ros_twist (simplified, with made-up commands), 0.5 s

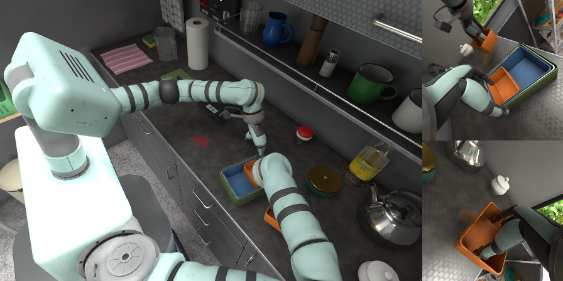R 468 -272 105, -2 8 -100, 31 -95 -9, 44, tips 14 0 106, 16 77 106, 5 37 63. L 525 -46 125, 0 9 -100, 1 100 9, 36, tips 13 -6 105, 13 -72 105, 5 -37 62. Camera 142 -368 768, 35 52 -78, 85 -53 2

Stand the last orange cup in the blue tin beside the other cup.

right_twist: {linear: {x: -0.021, y: 0.220, z: 0.014}, angular: {x: 0.00, y: 0.00, z: -0.53}}
right_gripper: {position: 0.062}
right_thumb: {thumb_x: 0.000, thumb_y: 0.000, thumb_z: 0.000}
right_index: {index_x: 0.000, index_y: 0.000, index_z: 0.000}
right_middle: {middle_x: 0.000, middle_y: 0.000, middle_z: 0.000}
left_twist: {linear: {x: -0.026, y: 0.220, z: 0.021}, angular: {x: -0.01, y: 0.01, z: 0.23}}
left_gripper: {position: 0.036}
left_thumb: {thumb_x: 0.000, thumb_y: 0.000, thumb_z: 0.000}
left_index: {index_x: 0.000, index_y: 0.000, index_z: 0.000}
left_middle: {middle_x: 0.000, middle_y: 0.000, middle_z: 0.000}
